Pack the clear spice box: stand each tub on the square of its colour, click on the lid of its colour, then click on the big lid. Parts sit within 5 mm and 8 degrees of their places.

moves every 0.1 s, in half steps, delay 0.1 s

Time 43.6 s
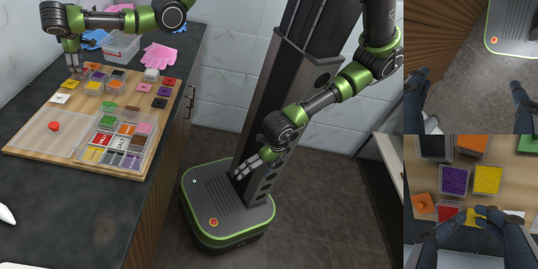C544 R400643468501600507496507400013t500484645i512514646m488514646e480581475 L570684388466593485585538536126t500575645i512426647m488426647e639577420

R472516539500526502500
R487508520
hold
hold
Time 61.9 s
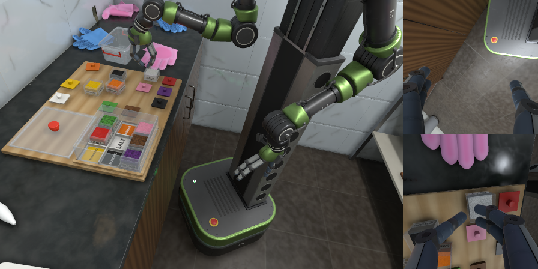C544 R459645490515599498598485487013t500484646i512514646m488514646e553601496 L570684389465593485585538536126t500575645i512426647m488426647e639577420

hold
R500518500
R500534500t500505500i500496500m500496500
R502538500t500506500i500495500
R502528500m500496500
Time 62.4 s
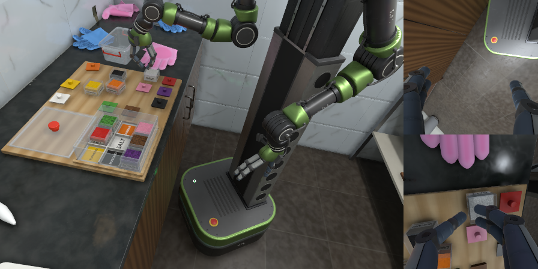C544 R459647490515599498598485487012t500485646i512514646m488514646e553601496 L570684389465593485585538536126t500575645i512426647m488426647e639577420

R502516500t500506500i500495500m500495500
Rt500506500i500495500
Rt500501500i500495500m500495500
Rt500502499i500497500m500498500
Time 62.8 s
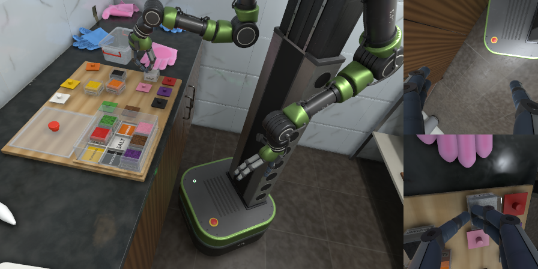C544 R459650490515599498598485487000t500491647i512509647m488508647e554601496 L570684389465593485585538536126t500575645i512426647m488426647e639577420

Rt500508496i500496498m500496498
Rt500515493i500493496m500492496
R500500500t500518491i500489495m500489495
R500494498m500489495
R500482488
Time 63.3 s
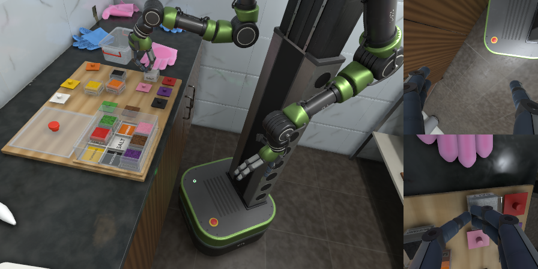C544 R459650490515599498598485487000t500493645i512507646m488507646e554601496 L570684389465593485585538536126t500575645i512426647m488426647e639577420

R497468468t500515492i500489495
R494456440500500502500m500488495
R491448410
R488446384501500504500
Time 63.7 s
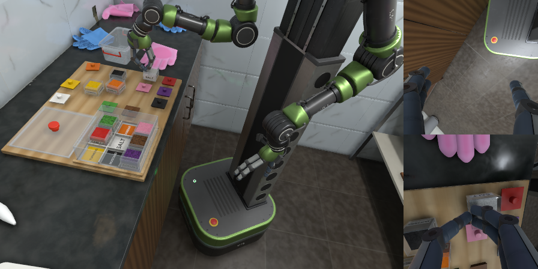C544 R459646484515599498598485487000t500494645i512508646m488507646e551602497 L570684389465593485585538536126t500575645i512426647m488426647e639577420

R486448369501502504500
R487452362
R486456360500502502500
R486460358498502502500
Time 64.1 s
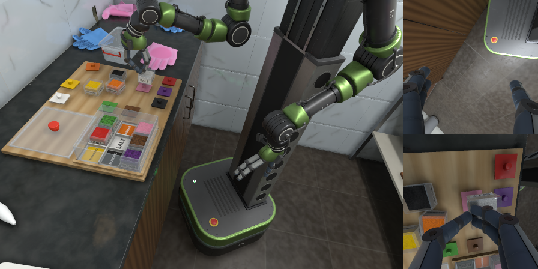C544 R457637464513599499598487486000t500494645i512508646m488507646e540603496 L570684389465593485585538536126t500575645i512426647m488426647e639577420

R486464356499500504500
R486468356
R485470354499500504500
R485474354
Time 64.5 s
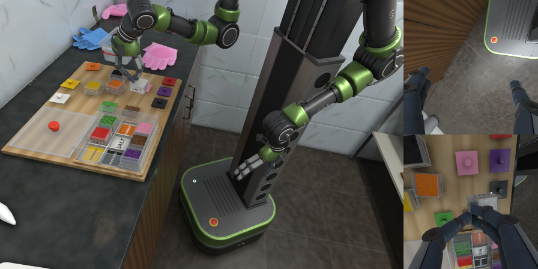C544 R454632440511599499598489486000t500494645i512508646m488507646e528602487 L570684388465593485585538536126t500575645i512426647m488426647e639577420

R485478354501502504500
R485482354
R487486354501502504500
R487492362
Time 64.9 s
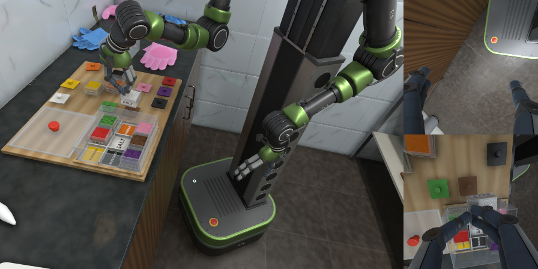C544 R451628417509600500598491485000t500494645i512508646m488507646e518598473 L570684388465593485585538536126t500575645i512426647m488426647e639577420

R489498374499502504500
R490504396
R493510424
R496512452
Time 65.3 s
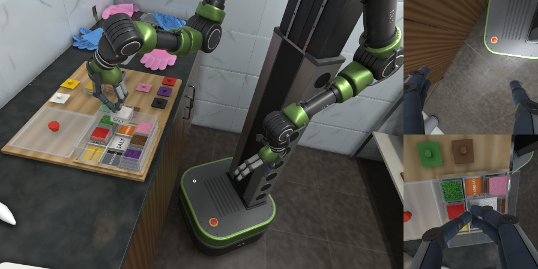C544 R449628396507600500598493484000t500494645i512508646m488507646e512593460 L570684388465593485585538536126t500575645i512426647m488426647e639577420

hold
hold
hold
Rt500514493m500487494
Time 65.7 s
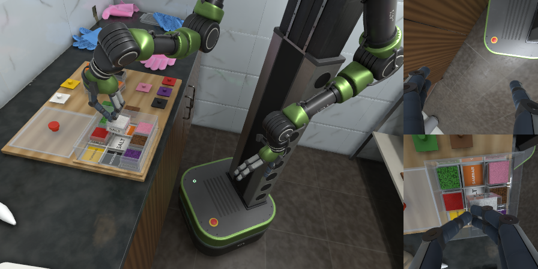C544 R449630392507600499598493484000t500494645i512508646m488507646e511592458 L570684388465593485585538536126t500575645i512426647m488426647e639577420

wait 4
R503498504
hold
hold
hold
R500526502500498500500
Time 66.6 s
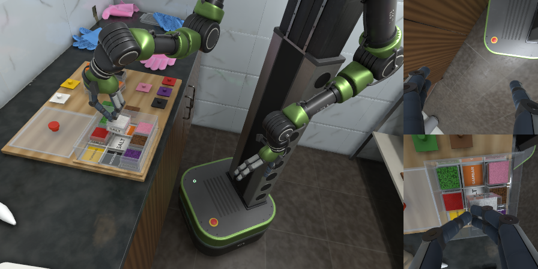C544 R449630392507600499598493484000t500494645i512507646m488507646e511592459 L570684388465593485585538536126t500575645i512426647m488426647e639577420

R498552502502496500500
R498576502
R500578502
R500568502
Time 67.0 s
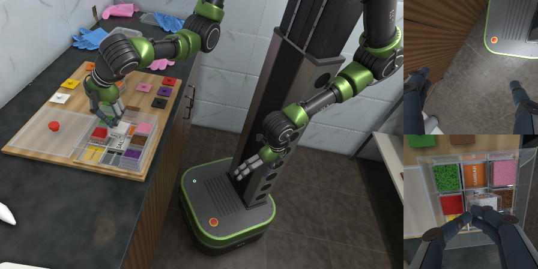C544 R449640392507600500599493486000t500494645i512507646m488507646e512592459 L570684388465593485585538536126t500575645i512426647m488426647e639577420

R502554502
R500536502
R502522502t500510495i500491496m500490495
R504508501t500503499i500497499m500497499
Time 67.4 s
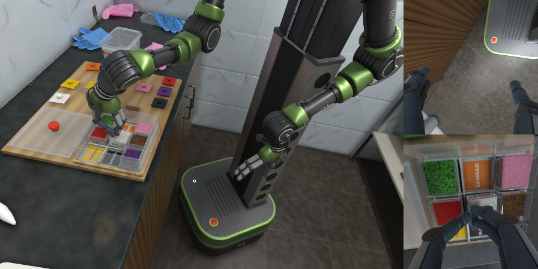C544 R449647392507600500599493486000t500493645i512508646m488507646e512593460 L570684388465593485585538536126t500575645i512426647m488426647e639577420

R506498501t500499500i500501500m500501500
R506492501t500498500i500502500m500502500
R506490501t500497500i500503500m500503500
R506492501t500496500i500504500m500504500
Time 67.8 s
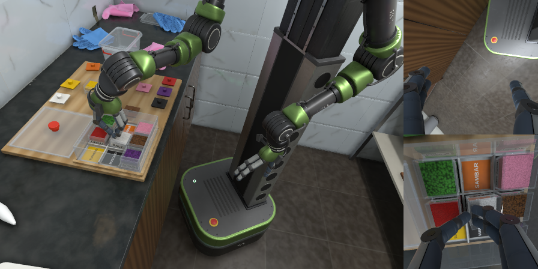C544 R449647392507600500599493486002t500491646i512510646m488509646e513593460 L570684388465593485585538536126t500575645i512426647m488426647e639577420

Rt500494500i500505500m500506500
Rm500504500
Ri500502500
hold
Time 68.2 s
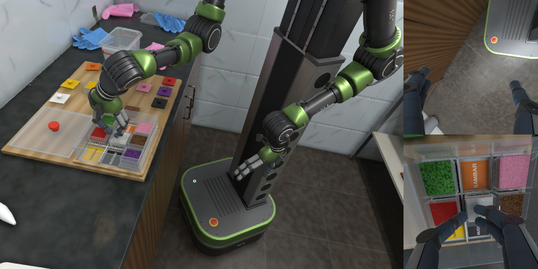C544 R450647392507600500599493486012t500485646i512514646m488514646e513593460 L570684388465593485585538536126t500575645i512426647m488426647e639577420

hold
R500484502
R499468504498500500500
R495450519498502500500
R489446542498504500500
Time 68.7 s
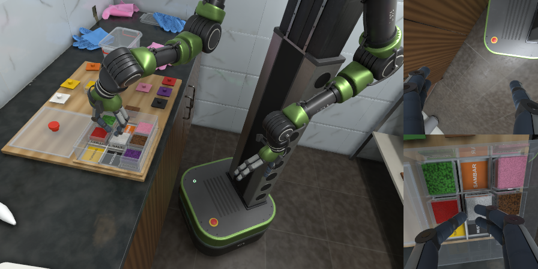C544 R450643392507600499599493485012t500485646i512514646m488514646e513593461 L570684388465593485585538536126t500575645i512426647m488426647e639577420

R479456581500506498500
R468474611499508496500
R461490630499508494500
R461500639499508494500
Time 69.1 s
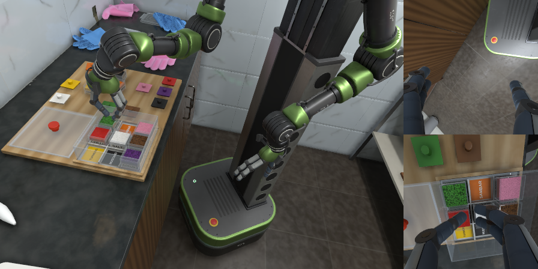C544 R445637407508600498598491482012t500485646i512514646m488514646e514596469 L570684388465593485585538536126t500575645i512426647m488426647e639577420

R459506641499510496500
R461510641499510496500
R461514639499510496500
R461516639499508496500
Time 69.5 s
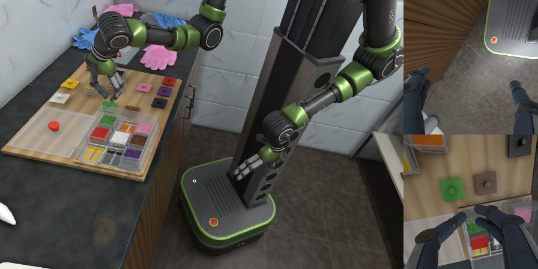C544 R439638427511599497597489477012t500485646i512514646m488514646e516599477 L570684388465593485585538536126t500575645i512426647m488426647e639577420

R460520637499508496500
R460522637499508496500
R465522626499508496500
R468522611499508496500
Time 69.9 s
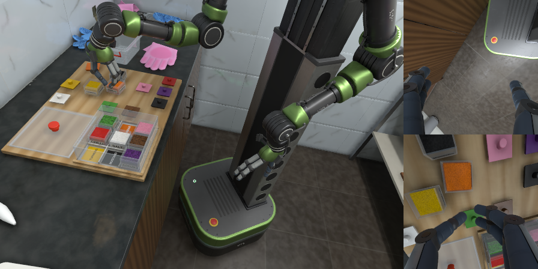C544 R433642449513599496595486473012t500485646i512514646m488514646e518600484 L570684388465593485585538536126t500575645i512426647m488426647e639577420

R476518587
R482514564502504500500
R490508538
R497502517502502500500
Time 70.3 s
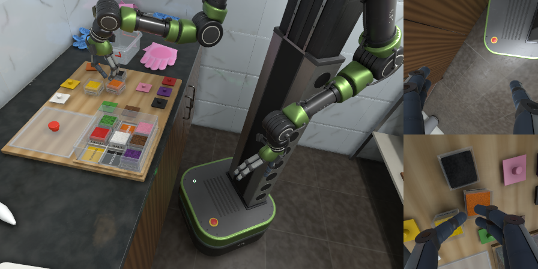C544 R428645464515599495594485470012t500485646i512514646m488514646e518601488 L570684389465593485585538536126t500575645i512426647m488426647e639577420

hold
R500498500
hold
hold
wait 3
